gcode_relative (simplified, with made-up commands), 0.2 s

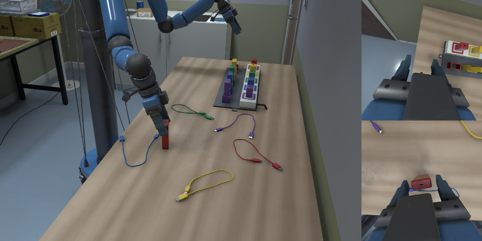R 442 -641 933, 33 7 -94, 18 -98 0, 72. L 590 339 1034, 57 0 -82, 0 -100 0, 55. Base. Camera 726 -1571 1478, -21 85 -48, 97 24 0

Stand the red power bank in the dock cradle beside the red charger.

T1 G91 G1 X0.0 Y0.0 Z0.0 A0.0 B0.0 C0.5 S32.0
